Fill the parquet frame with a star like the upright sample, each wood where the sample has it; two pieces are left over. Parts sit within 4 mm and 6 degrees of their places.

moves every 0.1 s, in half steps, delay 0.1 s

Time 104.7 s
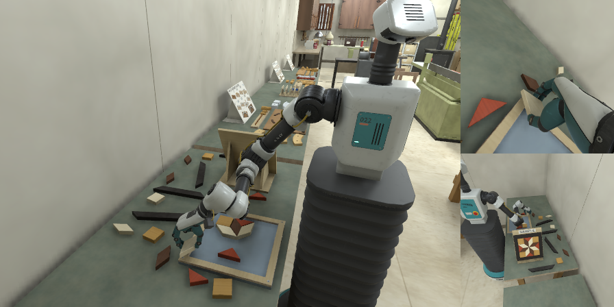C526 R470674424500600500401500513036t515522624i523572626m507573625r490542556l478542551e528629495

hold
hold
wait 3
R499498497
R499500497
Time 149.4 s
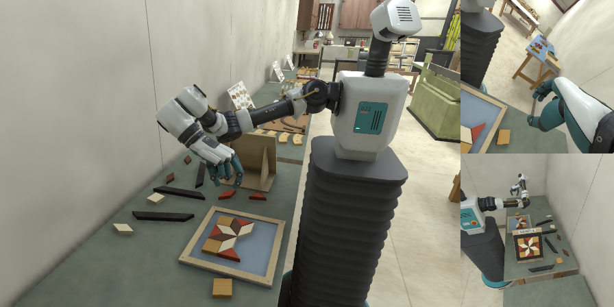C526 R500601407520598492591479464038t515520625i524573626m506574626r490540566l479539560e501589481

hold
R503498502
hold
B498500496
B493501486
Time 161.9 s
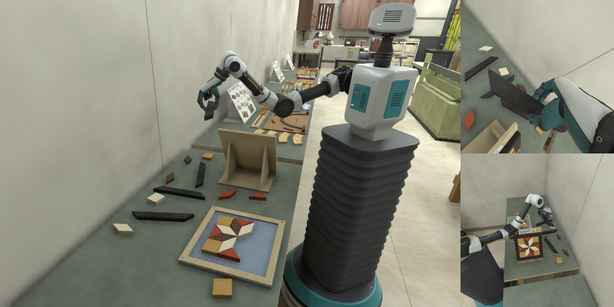C526 R480592549508600499400508504030t515524624i524569625m506569625r490542556l478542551e563589557

R528516468501530498500
R532512484500520500500
R524506495
R512500500
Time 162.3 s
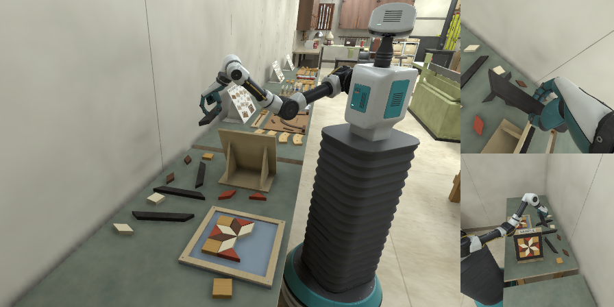C526 R483595543509600498404509525030t515524624i524569625m506569625r490542556l478542551e566591550

hold
hold
hold
R504494498
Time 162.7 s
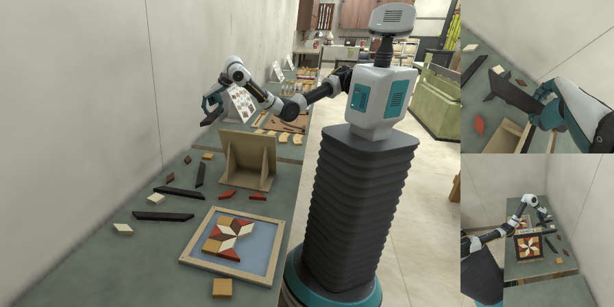C526 R484596543509600497404509526030t515524624i524569625m506569625r490542556l478542551e567592550

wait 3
R504494500
hold
R504496500
hold
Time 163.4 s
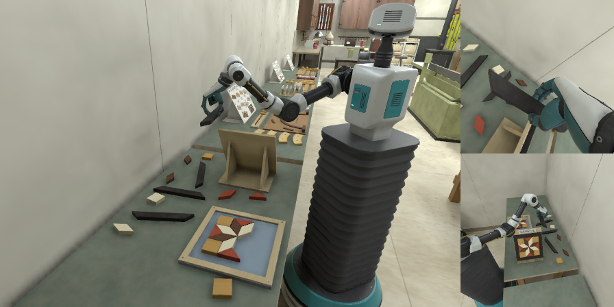C526 R484595543509600497404509526030t515524624i524569625m506569625r490542556l478542551e567592550

hold
B500500501
B503502510
B509504525
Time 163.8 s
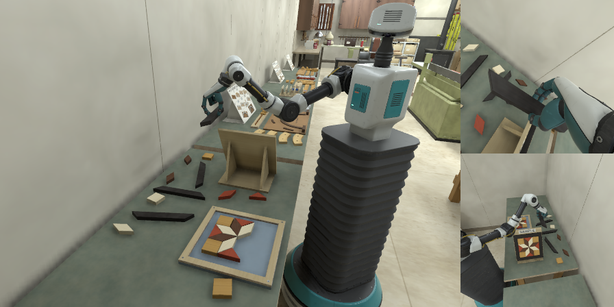C526 R484596542509600497404509525030t515524624i524569625m506569625r490542556l478542551e567593550

B515507542
R498498492503500499500 B519510556
B521512564
B522513565
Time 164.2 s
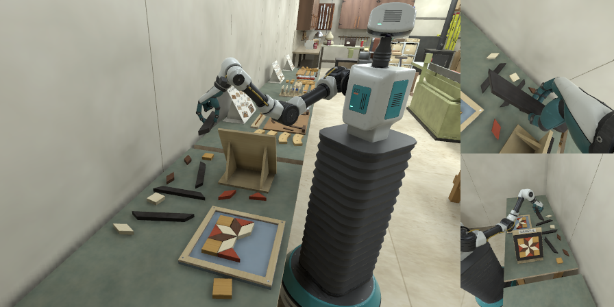C526 R481596514509600499401509512030t515524624i524569625m506569625r490542556l478542551e562592535

B521512560
B517509550
R506494506 B511506536
B506503518
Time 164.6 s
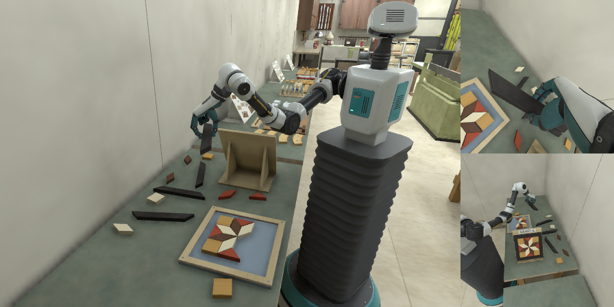C526 R482596477509600501400509496030t515524624i524569625m506569625r490542556l478542551e559592511

hold
hold
hold
hold
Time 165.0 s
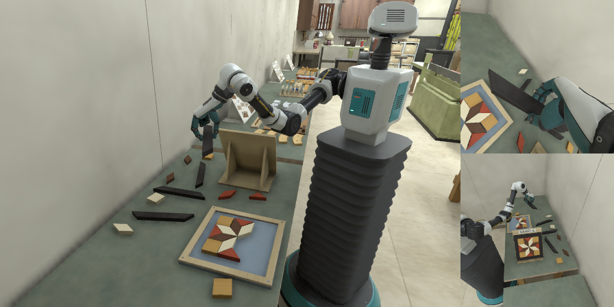C526 R483595475509600501401509494030t515524624i524569625m506569625r490542556l478542551e558593506

hold
hold
hold
hold
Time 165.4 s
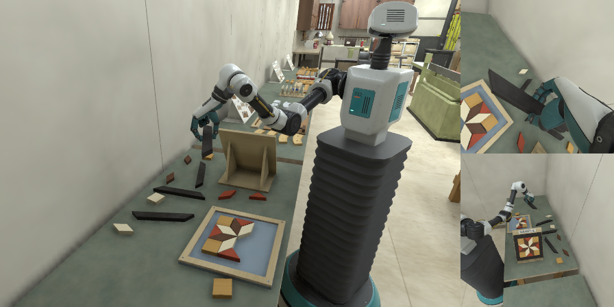C526 R482596474509600501401509494030t515524624i524569625m506569625r490542556l478542551e558592506

Rt502514497m500494499r500501500
hold
hold
R503500499
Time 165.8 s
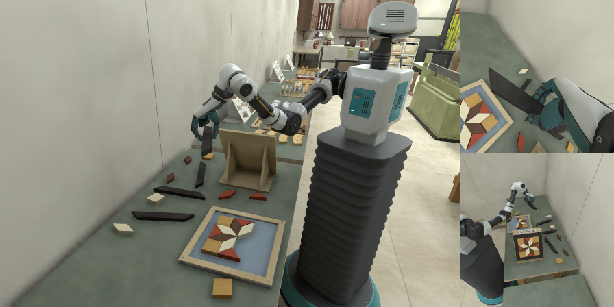C526 R482596474509600501401509494030t515524624i524569625m506569626r490543556l478542551e558592506

R503510499e497512501
R504524500e497528501
R504538500e497542498
R503544499e497548498
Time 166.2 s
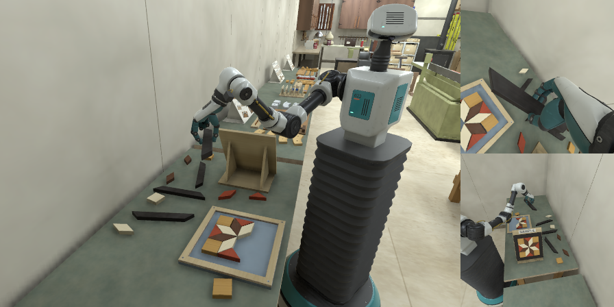C526 R482600474509600501401509494030t515524624i524569625m506569626r490543556l478542551e558595506

R503550499e497552498
R503546499e497550498
R504540500e497548498
R504534500500500500500e495542497
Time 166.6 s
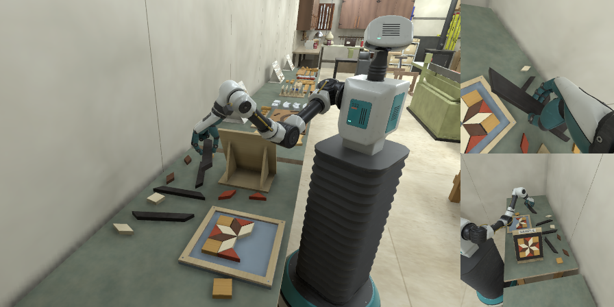C526 R482610474509600501401509494030t515524624i524569625m506569626r490543556l478542551e558605506

R503534499e495542497
R503538499e493544496
R503538499e493548496
R503540499e493550496
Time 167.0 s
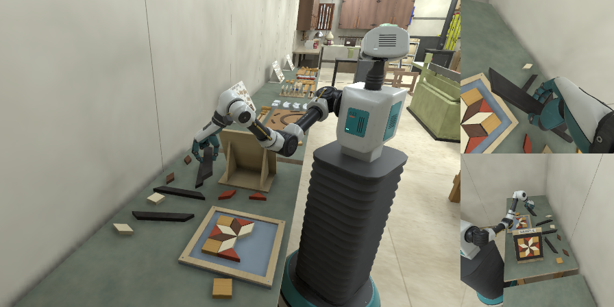C526 R482619474509600501401509494030t515524624i524569625m506569626r490543556l478542551e558615506

R503540499e493550496
R504540500e493548496
R504538500e493548496
R504540500e493548496
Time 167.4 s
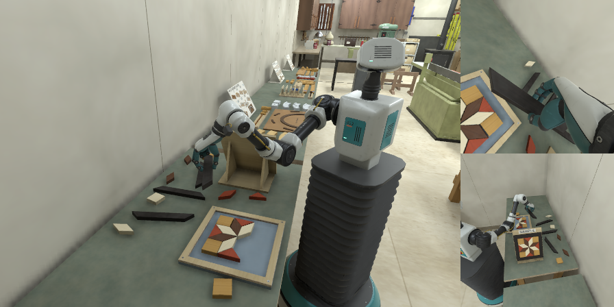C526 R482627474509600501401509494030t515524624i524569625m506569626r490543556l478542551e557625505

R503536499e491546495
R503536499e491546495
R503536499e491548495
R504538500e491550495
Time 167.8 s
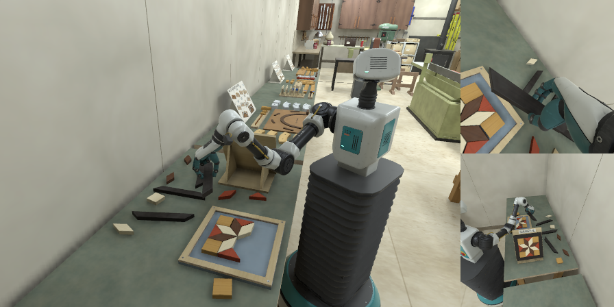C526 R482636474509600501401509494030t515524624i524569625m506569626r490543556l478542551e556635504

R504534500e490548494
R504530500e488546493
R504522500e486540492
Re490526494
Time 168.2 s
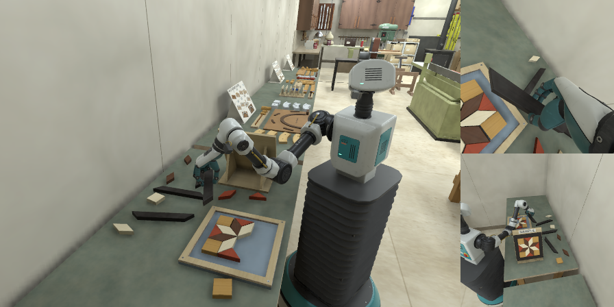C526 R482642474509600501401509494030t515524624i524569625m506569626r490543556l478542551e554645502

hold
Rt500514497m500493498
hold
hold
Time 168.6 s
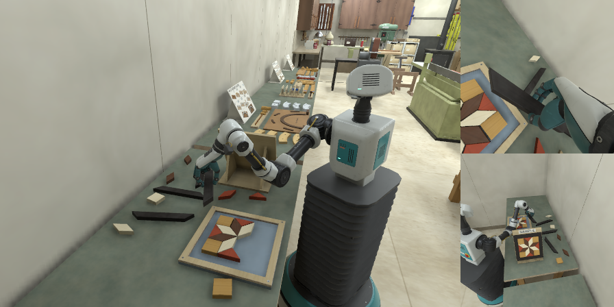C526 R483643474509600501401509494030t515524624i524569625m506569626r490543556l478542551e553648501

hold
R501500491500504500500
R500498484500510500500
R500496468500516500500
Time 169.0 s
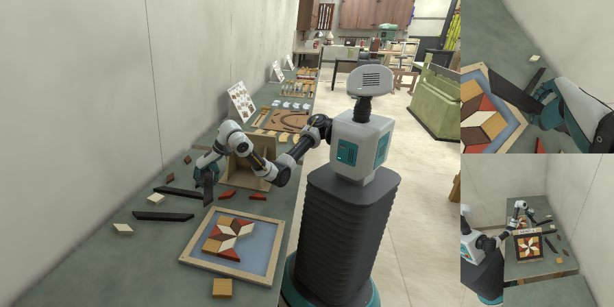C526 R482644473509600501401509496030t514524624i524569625m506569626r490543556l478542551e553648501

R499498455500522500500
R497506442500530500500
R495520434498534499500
R494552439498532499500
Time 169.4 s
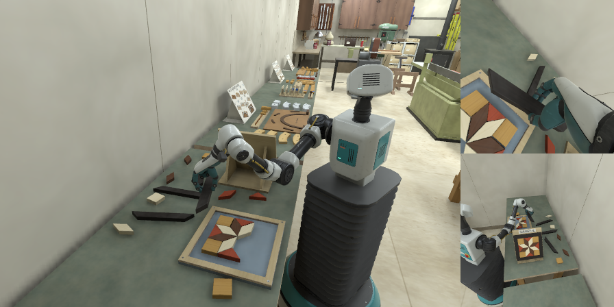C526 R481645464510600499401510513030t514524624i524569625m506569626r490543556l478542551e555642496

R497582450498526499500
R499604467500518500500
R502604478500512500500
R503590488
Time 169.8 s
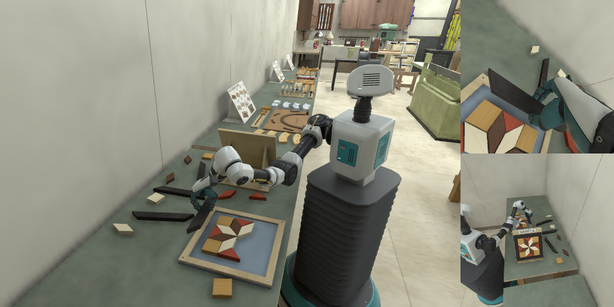C526 R480662455510599497405511529030t514524624i524569625m506569626r490543556l478542551e558641493

R503566495499504502500
R503538499499502502500
R503516499
hold
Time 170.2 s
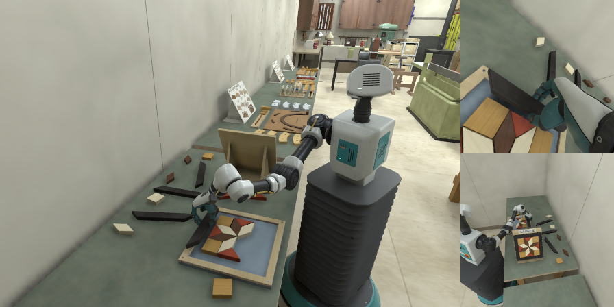C526 R480674453510599497406511531030t514524624i524569625m506569626r490543556l478542551e560647494

hold
R503496502
Rt502514497m499492497
hold
hold
